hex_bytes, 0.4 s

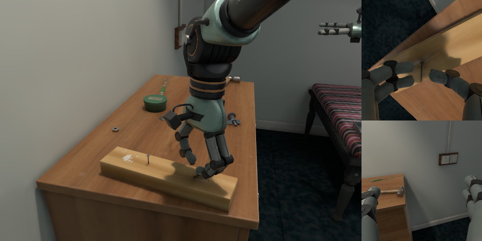R 562 139 1104, -90 7 44, 44 -1 90, 126, tips 0 -75 146, 12 74 147, -12 74 147. L 37 306 416, -6 100 -4, -60 0 80, 20, tips 0 19 130, 12 -18 131, -12 -18 131. Camera 1311, 1 44 90, 100 -1 0

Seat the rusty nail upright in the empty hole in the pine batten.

8008008008008008000008008008008008008008008008007B180486980575C75DE2B8007E37F58008117F98008117F9
